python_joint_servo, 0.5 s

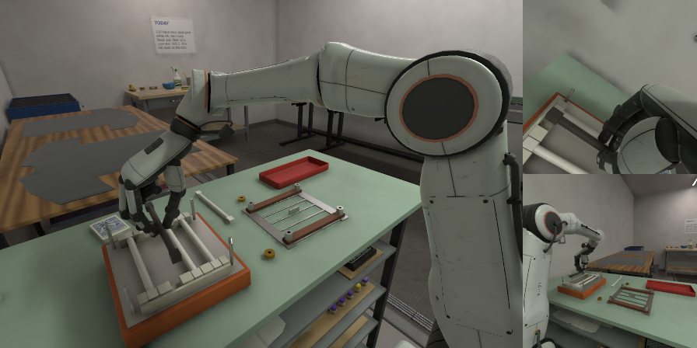R joints -12 13 86 14 87 -110, 565 254 139, 1 4 -100, 6 100 4, 8, tips 22 53 175, 33 82 177, 9 82 177, -15 61 79, -31 60 72. Torso joints 351. Base. Camera 57 355 468, 73 -53 -42, -60 -80 -2
arm.servo_j([-0.205, 0.219, 1.503, 0.248, 1.527, -1.916])
arm.gripper.move(0.008)
arm.move_thumb(0.022, 0.053, 0.175)
arm.move_index(0.033, 0.082, 0.177)
arm.move_middle(0.009, 0.082, 0.177)
arm.move_ring(-0.015, 0.061, 0.079)
arm.move_little(-0.031, 0.060, 0.072)
torso.move(0.351)
base.move(0.000, 0.000, 0.000)

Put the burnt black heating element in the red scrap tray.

arm.servo_j([0.004, 0.189, 1.506, 0.253, 1.509, -1.844])
arm.gripper.move(0.000)
arm.move_thumb(0.023, 0.063, 0.172)
arm.move_index(0.032, 0.077, 0.175)
arm.move_middle(0.009, 0.079, 0.175)
arm.move_little(-0.030, 0.059, 0.072)
